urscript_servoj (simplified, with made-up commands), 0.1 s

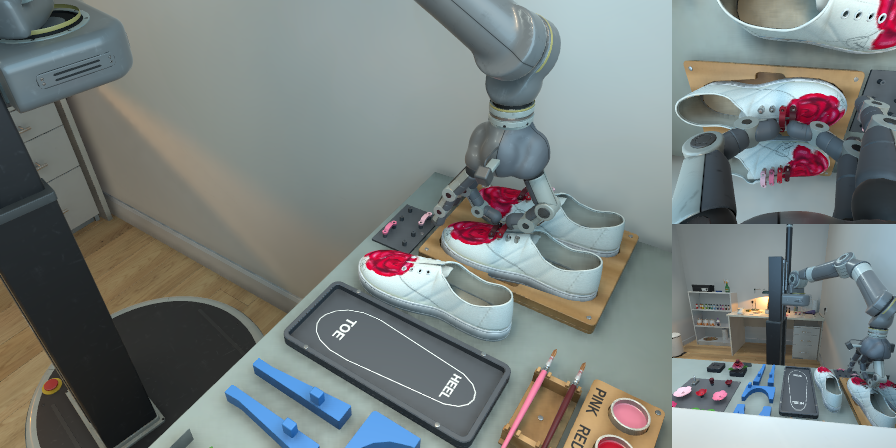R joints 36 77 -45 60 34 66 162, 450 -614 90, 1 -8 -100, -17 98 -8, 8, tips 0 -17 158, 30 96 176, 0 13 160, -30 101 174. Torso joints 847. Base. Camera -174 -943 645, 50 59 -63, 73 -68 -5
servoj([0.6207, 1.3379, -0.7858, 1.0549, 0.5918, 1.1496, 2.8236])
rq_move(242)
set_thumb([0.000, -0.017, 0.158])
set_index([0.030, 0.096, 0.176])
set_middle([0.000, 0.013, 0.160])
set_ring([-0.030, 0.101, 0.174])
set_torso([0.847])
set_base([0.000, 0.000, 0.0000])

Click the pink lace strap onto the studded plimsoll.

servoj([0.5839, 1.2829, -0.7839, 1.1529, 0.5916, 1.1401, 2.7987])
rq_move(235)
set_thumb([0.000, -0.019, 0.158])
set_index([0.030, 0.119, 0.162])
set_middle([0.000, 0.016, 0.160])
set_ring([-0.030, 0.120, 0.161])
set_base([0.000, 0.000, -0.0006])
